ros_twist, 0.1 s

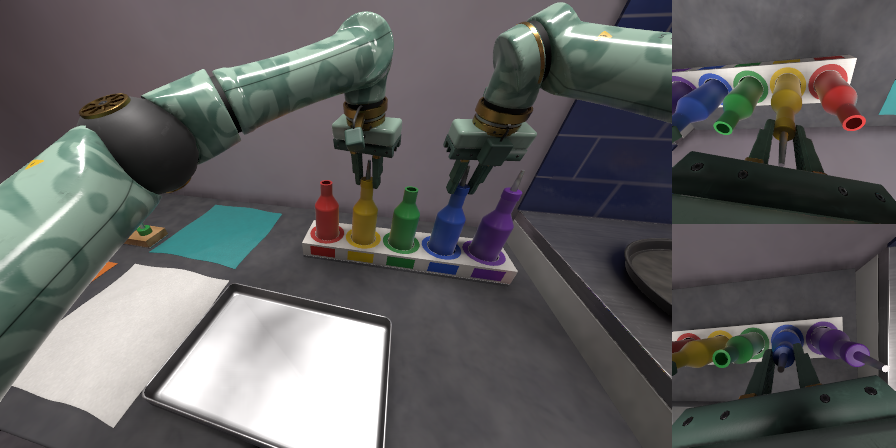R 666 -143 1047, 26 4 -97, 13 -99 0, 27. L 663 38 1047, 25 -8 -96, 31 95 0, 27. Base. Camera 226 17 1233, 81 16 -57, 20 -98 0

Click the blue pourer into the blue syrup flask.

right_twist: {linear: {x: 0.002, y: 0.001, z: 0.010}, angular: {x: 0.00, y: 0.00, z: 0.00}}
right_gripper: {position: 0.000}
left_twist: {linear: {x: -0.005, y: -0.001, z: 0.020}, angular: {x: 0.00, y: 0.00, z: 0.00}}
left_gripper: {position: 0.001}
cmd_vel: {linear: {x: 0.000, y: 0.000}, angular: {z: 0.00}}
